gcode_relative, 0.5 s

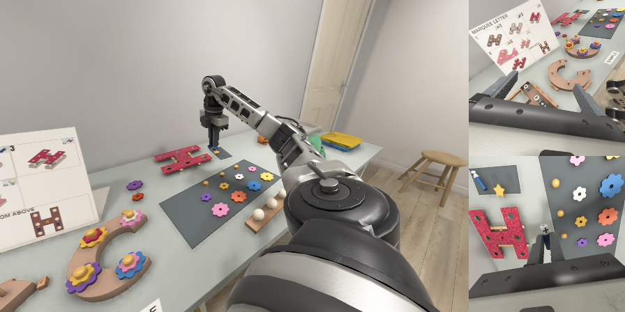R 448 -521 155, 11 -3 -99, -96 26 -12, 13. L 468 277 224, 45 -76 -47, -87 -25 -42, 110. Base. Head -59 29. Camera 87 -78 408, 45 -75 -49, -86 -51 0

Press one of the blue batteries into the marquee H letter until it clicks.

T1 G91 G1 X1.7 Y1.2 Z0.7 A0.0 B0.0 C0.0 S0.0
T2 G91 G1 X-0.8 Y1.2 Z-0.1
M100 (base) -27.5 -2.7 12.0
